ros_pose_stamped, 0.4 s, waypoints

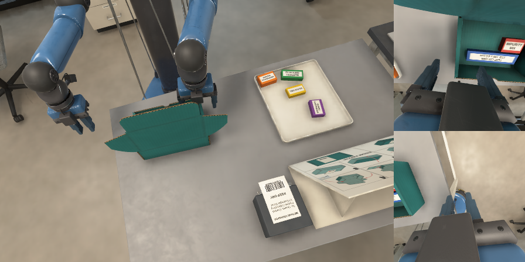R 435 -271 112, 14 1 -99, 1 -100 -1, 28. L 442 94 112, 0 0 -100, -9 -100 0, 84. Base. Camera 862 73 805, -43 0 -90, 19 98 -10
right_pose: {position: {x: 0.4345, y: -0.2710, z: 0.1123}, orientation: {x: -0.997, y: -0.007, z: -0.071, w: 0.003}}
right_gripper: {position: 0.0281}
left_pose: {position: {x: 0.4418, y: 0.0937, z: 0.1120}, orientation: {x: 0.999, y: -0.046, z: 0.002, w: 0.001}}
left_gripper: {position: 0.0842}
base: {forward: 0.0000, left: 0.0000, turn_left: 0.000}

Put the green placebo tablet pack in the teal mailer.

right_pose: {position: {x: 0.4346, y: -0.2709, z: 0.1122}, orientation: {x: -0.997, y: -0.007, z: -0.071, w: 0.003}}
left_pose: {position: {x: 0.3979, y: 0.2517, z: 0.1040}, orientation: {x: 0.996, y: -0.094, z: -0.001, w: -0.002}}
base: {forward: 0.0000, left: -0.0001, turn_left: -0.001}
